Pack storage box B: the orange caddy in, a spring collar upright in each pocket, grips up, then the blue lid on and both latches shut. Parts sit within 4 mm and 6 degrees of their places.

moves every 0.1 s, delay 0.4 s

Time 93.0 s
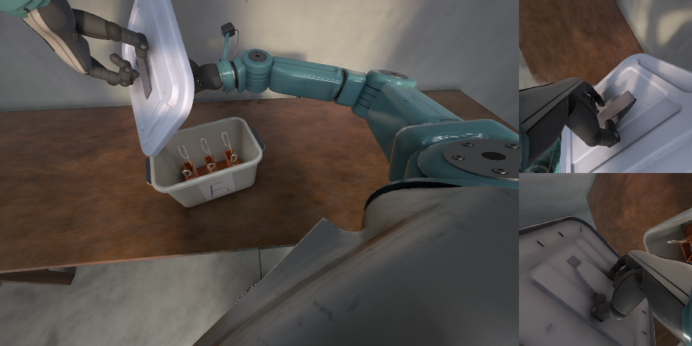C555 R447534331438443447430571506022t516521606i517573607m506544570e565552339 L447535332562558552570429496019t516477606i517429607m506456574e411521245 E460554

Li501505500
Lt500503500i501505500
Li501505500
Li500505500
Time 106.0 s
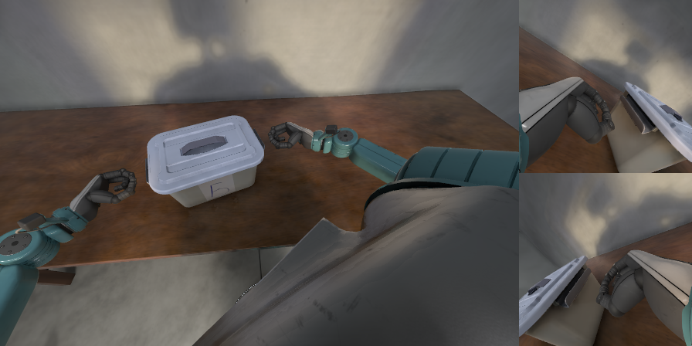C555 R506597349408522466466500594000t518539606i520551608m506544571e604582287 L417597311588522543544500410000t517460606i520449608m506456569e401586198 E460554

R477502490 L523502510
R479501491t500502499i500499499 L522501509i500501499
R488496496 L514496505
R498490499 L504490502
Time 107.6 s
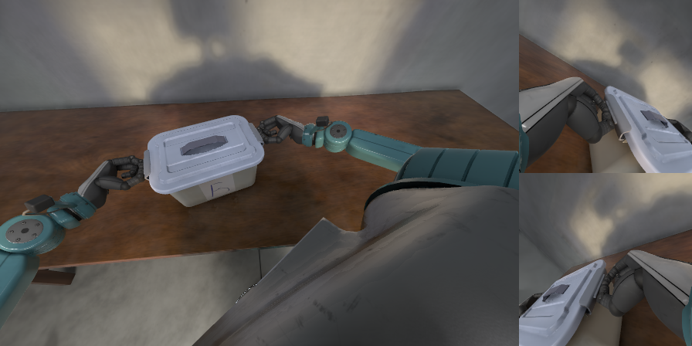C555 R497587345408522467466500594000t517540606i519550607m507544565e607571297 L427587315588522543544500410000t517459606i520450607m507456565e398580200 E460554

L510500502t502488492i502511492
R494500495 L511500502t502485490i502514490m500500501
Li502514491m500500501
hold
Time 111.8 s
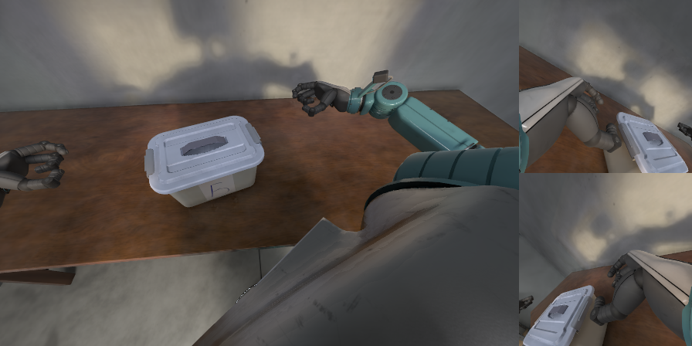C555 R524568357409521466465500594029t516517607i516578608m507544574e612569288 L400568304588522543544500410029t516484607i516422608m507456574e390570193 E460554

hold
hold
hold
hold
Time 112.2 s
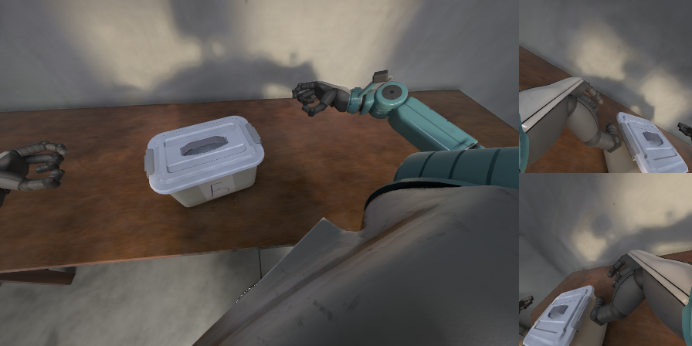C555 R524568357409521466465500594029t516517607i516578608m507544574e612569288 L400568304588522543544500410029t516484607i516422608m507456574e390570193 E460554

done
